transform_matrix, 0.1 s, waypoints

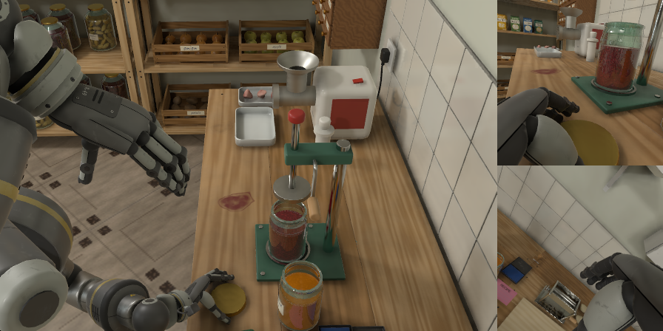R 431 -11 617, 0 0 -100, 100 0 0, 81, tips 13 -10 103, 18 89 104, 3 90 105, -11 90 102, -24 88 86. L 504 259 15, 76 7 -64, -5 -98 -17, 81, tips 16 15 101, 17 -90 104, 4 -94 103, -11 -94 100, -23 -92 83. Camera 550 -396 947, 0 77 -64, 100 -1 -1
right matrix: 0.000 1.000 -0.001 0.431 1.000 0.000 0.001 -0.011 0.001 -0.001 -1.000 0.617; gripper: 0.081; thumb: 0.013 -0.010 0.103; index: 0.018 0.089 0.104; middle: 0.003 0.090 0.105; ring: -0.011 0.090 0.102; little: -0.024 0.088 0.086
left matrix: 0.644 -0.054 0.763 0.504 -0.163 -0.984 0.068 0.259 0.747 -0.168 -0.643 0.015; gripper: 0.081; thumb: 0.016 0.015 0.101; index: 0.017 -0.090 0.104; middle: 0.004 -0.094 0.103; ring: -0.011 -0.094 0.100; little: -0.023 -0.092 0.083

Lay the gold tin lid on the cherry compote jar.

right matrix: 0.001 1.000 -0.001 0.432 1.000 -0.001 0.001 -0.011 0.001 -0.001 -1.000 0.617
left matrix: 0.645 -0.057 0.762 0.504 -0.165 -0.984 0.066 0.259 0.746 -0.168 -0.644 0.012; thumb: 0.012 0.008 0.104; index: 0.017 -0.085 0.105; middle: 0.004 -0.086 0.105; ring: -0.011 -0.086 0.102; little: -0.023 -0.085 0.087
